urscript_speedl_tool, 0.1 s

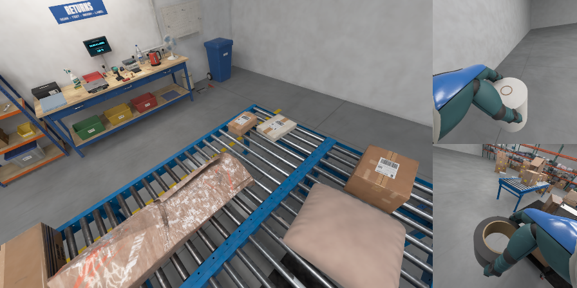R 1984 765 45, 38 91 -18, -43 0 -90, 96, tips 16 -14 121, 21 111 120, 4 107 125. L 2605 690 279, 1 85 -53, -99 8 12, 88, tips 15 0 125, 21 -107 124, 4 -98 125. Base. Camera 2012, -7 69 72, 99 10 0

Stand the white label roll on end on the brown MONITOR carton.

speedl(in_tool([0.000, 0.000, 0.000, 0.00, 0.00, 0.00]), a=5) # right
rq_move(6) # right
set_thumb([-0.020, 0.009, 0.000]) # right
set_index([0.000, 0.000, 0.000]) # right
set_middle([0.000, 0.000, 0.000]) # right
speedl(in_tool([0.000, 0.000, 0.000, 0.00, 0.00, 0.00]), a=5) # left
rq_move(62) # left
set_thumb([0.000, 0.000, 0.000]) # left
set_index([0.000, 0.000, 0.000]) # left
set_middle([0.000, 0.000, 0.000]) # left
set_base([0.348, 0.003, -0.27])
